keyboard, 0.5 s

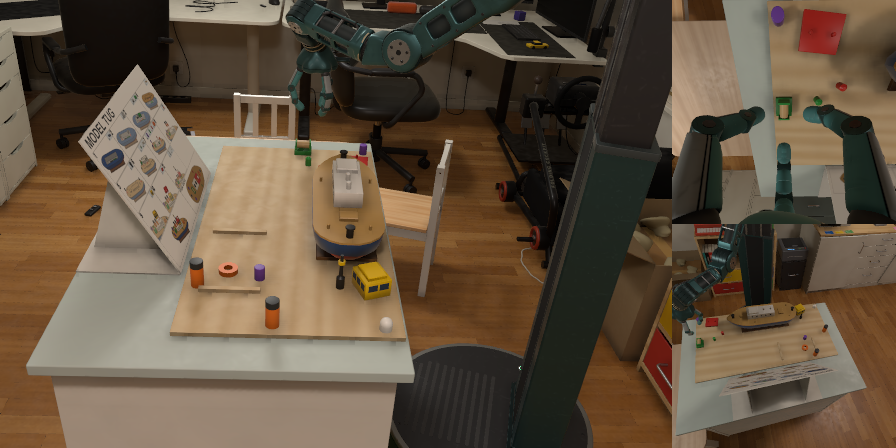R -19 577 1561, 0 100 -1, -48 -1 -88, 53, tips 0 -35 152, 30 17 153, -30 17 152. Base. Camera 716, 3 51 86, 100 -6 0

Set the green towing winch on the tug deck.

> f13
